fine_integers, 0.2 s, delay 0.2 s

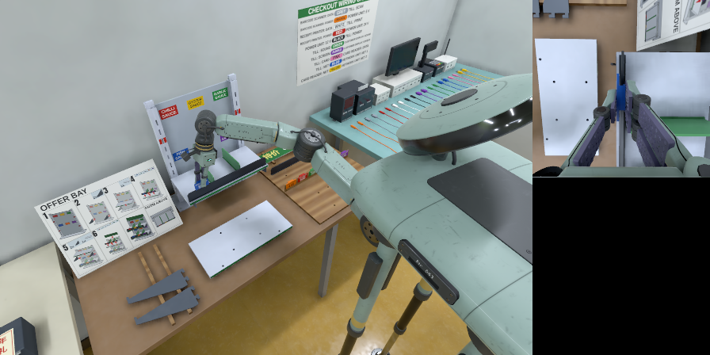R 726 436 221, -4 26 -97, 98 21 1, 10. Base. Camera -163 526 983, 69 -28 -66, -41 -91 -5
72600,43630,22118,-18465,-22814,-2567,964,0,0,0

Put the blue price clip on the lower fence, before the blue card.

72703,43637,21501,-18353,-22848,-2442,3,-3,7,0
